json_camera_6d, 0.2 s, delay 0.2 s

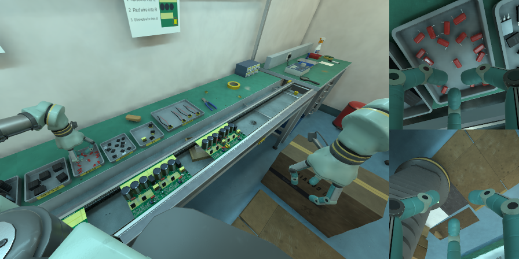R 328 165 427, -2 73 68, 87 35 -35, 45, tips 0 -31 146, 26 15 146, -27 15 147. L -514 120 677, -3 73 68, 65 -50 57, 20, tips 0 18 132, 15 -9 133, -16 -9 133. Base. Head 22 42. Camera 681, 3 -73 -68
{"right": {"position": [0.328, 0.165, 0.427], "rotation": [0.498, -0.583, 0.643, 0.867, 0.353, -0.352], "gripper": 0.045, "thumb": [0.000, -0.031, 0.146], "index": [0.026, 0.015, 0.146], "middle": [-0.027, 0.015, 0.147]}, "left": {"position": [-0.514, 0.120, 0.677], "rotation": [-0.758, -0.458, 0.465, 0.652, -0.502, 0.568], "gripper": 0.020, "thumb": [0.000, 0.018, 0.132], "index": [0.015, -0.009, 0.133], "middle": [-0.016, -0.009, 0.133]}, "base": [0.000, 0.000, 0.000], "head": [0.385, 0.734]}

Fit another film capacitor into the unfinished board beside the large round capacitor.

{"right": {"position": [0.329, 0.165, 0.427], "rotation": [0.498, -0.582, 0.643, 0.867, 0.353, -0.352], "gripper": 0.045, "thumb": [0.000, -0.031, 0.146], "index": [0.026, 0.015, 0.146], "middle": [-0.027, 0.016, 0.147]}, "left": {"position": [-0.512, 0.140, 0.696], "rotation": [-0.712, -0.489, 0.504, 0.701, -0.462, 0.542], "gripper": 0.021, "thumb": [0.000, 0.018, 0.132], "index": [0.016, -0.010, 0.133], "middle": [-0.016, -0.009, 0.133]}, "base": [0.000, 0.000, 0.000], "head": [0.384, 0.734]}
